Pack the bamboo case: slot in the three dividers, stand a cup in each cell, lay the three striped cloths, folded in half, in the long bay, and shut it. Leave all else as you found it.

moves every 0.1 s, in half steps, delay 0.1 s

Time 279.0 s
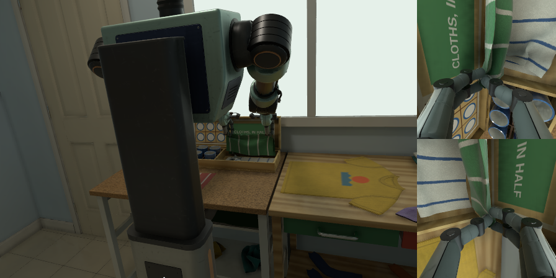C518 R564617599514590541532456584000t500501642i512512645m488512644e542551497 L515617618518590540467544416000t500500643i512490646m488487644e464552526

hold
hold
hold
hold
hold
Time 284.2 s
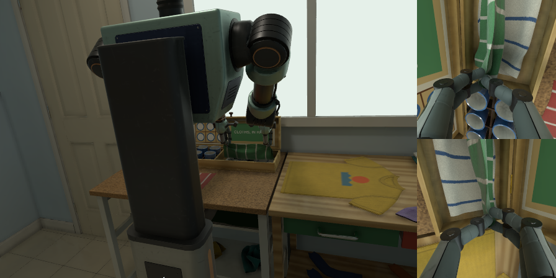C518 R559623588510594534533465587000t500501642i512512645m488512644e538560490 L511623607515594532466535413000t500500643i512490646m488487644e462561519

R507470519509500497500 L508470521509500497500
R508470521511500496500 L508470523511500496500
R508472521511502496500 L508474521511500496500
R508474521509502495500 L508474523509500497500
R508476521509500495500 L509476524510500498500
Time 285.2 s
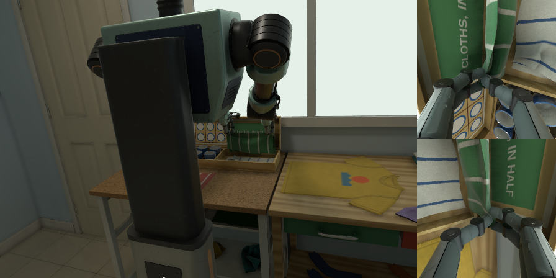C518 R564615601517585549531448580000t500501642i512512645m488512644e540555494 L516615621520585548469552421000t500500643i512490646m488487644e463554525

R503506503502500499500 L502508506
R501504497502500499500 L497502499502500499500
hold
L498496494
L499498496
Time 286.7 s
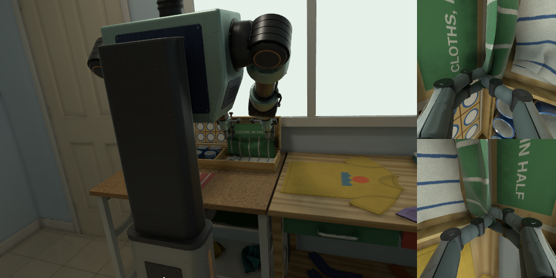C518 R564622600517585549531448580000t500501642i512512645m488512644e541555494 L516622620520585548469552421000t500500643i512490646m488487644e463554525

R493518481 L491518482496500500500
R493518481496500501500 L490516480496500501500
R493516481497500503500 L490516480496500501500
R493514481497500503500 L493514481496500501500
R492516479494498502500 L492516479494500502500
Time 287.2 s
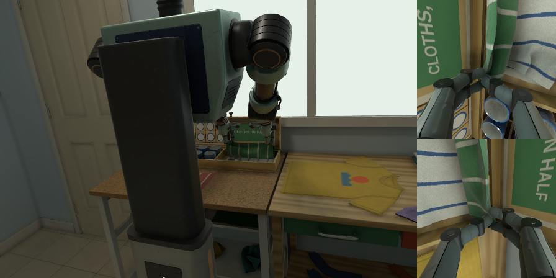C518 R562628596515587546532451581000t500501642i512512645m488512644e540557492 L514628615520587544469549418000t500500643i512490646m488487644e462557523

R492516479494498502500 L492516477
R493514481497500503500 L490514480496500501500
R493512481497500503500 L490514480494500500500
R492514479494500502500 L492514479494500500500
R492514479494500502500 L492514477494500502500
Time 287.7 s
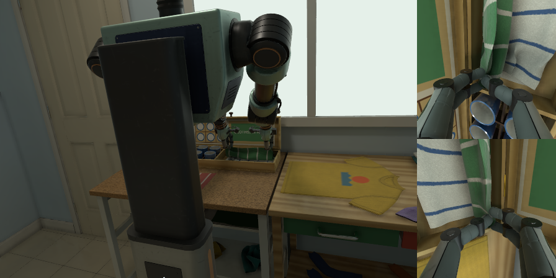C518 R560633591513590542532456584000t500501642i512512645m488512644e540559490 L512633610519590540468544416000t500500643i512490646m488487644e461560520

R492512479496500501500 L492512477496500501500
R492510477496500501500 L489512476496502501500
R491510476495500504500 L491508476496502501500
R491508476 L489506476494500502500
R492506473496500501500 L491506476494500500500
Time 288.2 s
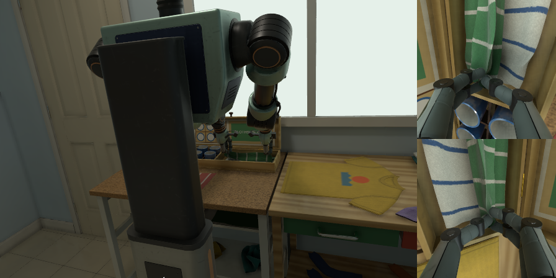C518 R558636586511592539533460585000t500501642i512512645m488512644e538563487 L510636604517592536467540414000t500500643i512490646m488487644e460564516

R491506476494498502500 L491508476496500500500
R492506477 L490506478496500501500
R494504483496500501500 L493504481496500501500
R495502487 L495500487
hold
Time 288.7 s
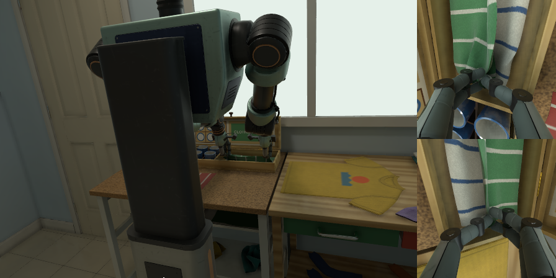C518 R557638581509593535533464587000t500501642i512512645m488512644e536566484 L508638599517593532467536413000t500500643i512490646m488487644e459567513

L499500496
hold
hold
R499498496
Ri500484494m500489496 Li500518492
Rt500509494i500489496m500492498 L499496496498500501500t500489493i500513495m500509497
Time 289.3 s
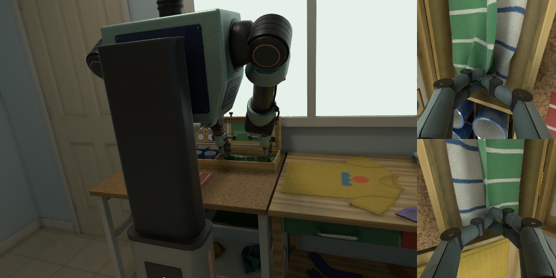C518 R556639581509593535533464587000t500501642i512512645m488512644e536566483 L508639599517593532467536413000t500500643i512490646m488487644e459567513

R499496496498500501500t500494500i500498500m500499501 Lt500505500i500502499m500502501
R498496494494500502500t500483503i500504502m500504503 L498498494494500502500t500516502i500494501m500497502
R497496492492500503500t500482503i500506502m500505503 L495498493492500503500t500518502i500493501m500495502
R498498490491500503500t500484503m500505502 L495496493491500503500t500516502i500492501m500495502
R498498490489500506500t500493501 L497496491489500504500t500507501i500496501m500497501
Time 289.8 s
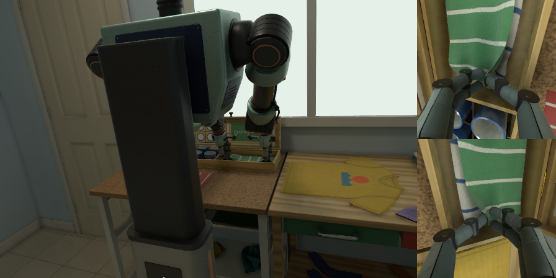C518 R556638580508595531534468589012t500486645i512515646m488515646e537564485 L508639598515595528466532411012t500515645i512486646m488485646e459565515

R496496489489500506500t500499500i500501500m500501500 L496496489489500504500t500501500i500499500
R496496489489500504500 L496498489489500504500
R494498489489500504500 L496498489489500504500
R497496491489500504500 L496496489489500504500
R497496491489500504500 L495494491491500503500
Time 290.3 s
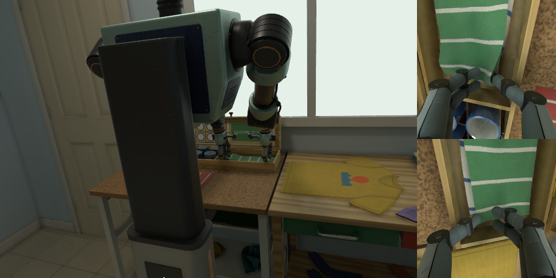C518 R555639577503598521535480591017t500482645i512516647m488517647e540560489 L507638596512598517465520409018t500518645i512483647m488483647e460561519

R497494491491500503500 L495494493491500503500
R497490491492500503500 L497492492492500503500
R497488492494500502500 L497488492494500502500
R499482496497500503500 L498482494494500502500
R499476496498500505500 L499474496494500500500
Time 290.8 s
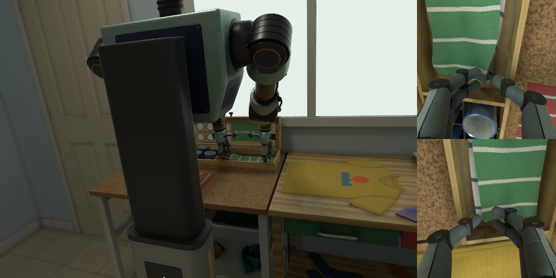C518 R554637576500599513536488593017t500482645i512516647m488517647e541557492 L506637594509599510464513407018t500518645i512483647m488483647e461558522

R500468496498498507500 L497468499494500496500
R500464496497498510500 L497464499493502494500
R500462496497500510500 L497464497493502494500
R500466496498500507500 L498466494494500496500
R498474494500500506500 L498474494494500496500
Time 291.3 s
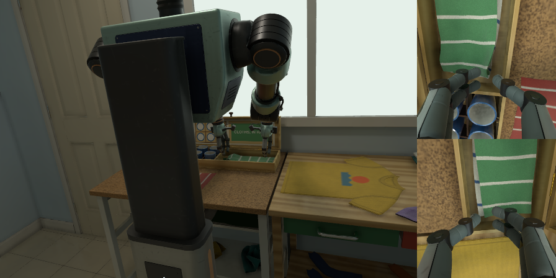C518 R554629576493599511536492593017t500482645i512516647m488517647e542557492 L506629594513599504464508407018t500518645i512483647m488483647e460559523

R498480494500500504500 L498480494495500498500
R499488496 L499488496497500499500
hold
hold
hold
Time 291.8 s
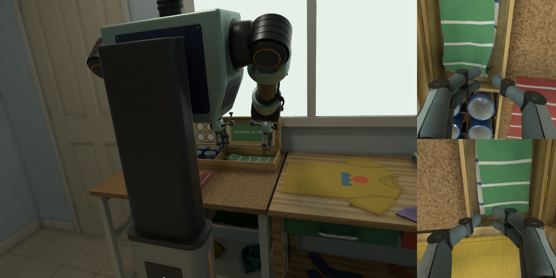C518 R554625575490599510536494593017t500482645i512516647m488517647e543558491 L506626594514599501464506407018t500518645i512483647m488483647e459558523

B499502500
B495509500
L497496497 B489519499
B482530499
B477538499
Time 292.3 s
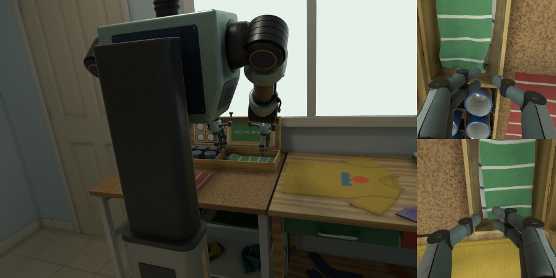C518 R547626574490599510536494593017t500482645i512516647m488517647e534558490 L499626593514599501464506407018t500518645i512483647m488483647e451559522

B474545499
B470551499
B468554499
B467556498
B468555498
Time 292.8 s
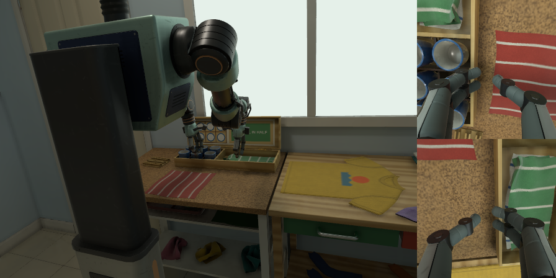C518 R515625568490599510537494593017t500482645i512516647m488517647e503558484 L467625587514599501464506407018t500518645i512483647m488483647e420559517

B469554499
B471549499
B475543499
B478537499
B484527499
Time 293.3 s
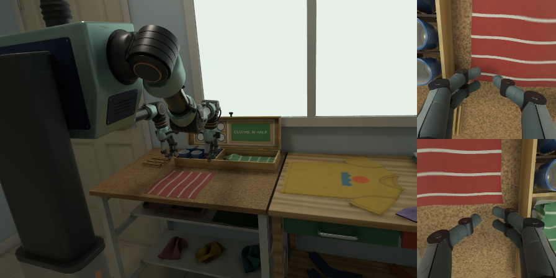C518 R485625563491599511537494593017t500482645i512516647m488517647e473557480 L437625582515599501463506407018t500518645i512483647m488483647e390558513

B489518500
B496508500
hold
hold
hold
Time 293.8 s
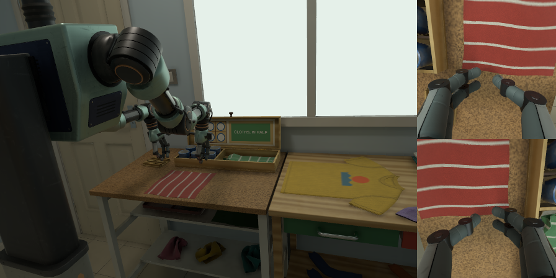C518 R481626563490599511537494593017t500482645i512516647m488517647e468557479 L433626582514599501463506407018t500518645i512483647m488483647e385558512

hold
hold
hold
hold
hold
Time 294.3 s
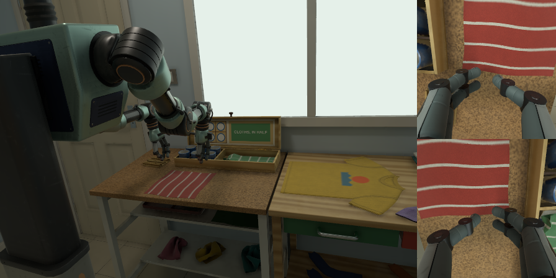C518 R480625562491599511537494593017t500482645i512516647m488517647e468558479 L432625582514599501463506407018t500518645i512483647m488483647e385559512

R500502494t500498500i500503500m500502500 L500502494t500503500i500497500m500497500
R498508488497500499500t500492500i500509500m500508500 L497508491501500502500t500508500i500492500m500492500
R494514483m500508500 L494514485500500504500i500492500m500492500
R492518479497500497500 L495518481
R494522477497500497500t500497500 L496522478500500504500
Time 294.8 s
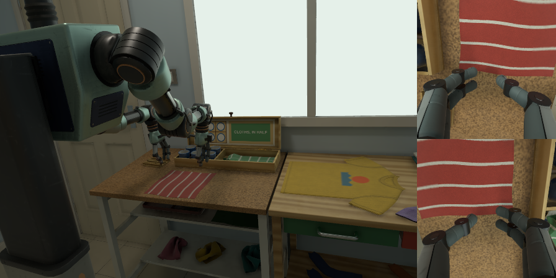C518 R480629560492599509537495593032t500475645i512524647m488524647e467560477 L432629579512599501463505407032t500525645i512476647m488476647e385560510

R494524477495500498500i500501500 L496524478500500504500
R494524477495500498500 L494524479498500505500
R492526477497500497500 L494526479498500505500
R492528479497500497500 L495526481500500506500
R494526483496500495500 L494526485502500506500
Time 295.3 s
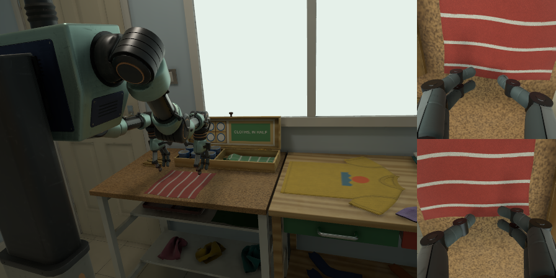C518 R478636554494600505537498593034t500474646i512525647m488525647e465562475 L431636574507600500463502407034t500526645i512475647m488475647e386562507

R494528483496500495500 L495528487500500506500
R494530485496500495500 L495530487500500506500
R496530489496500495500 L498528488502500506500
R497526491496500495500 L498526490502500506500
R497518491 L497518492501500504500
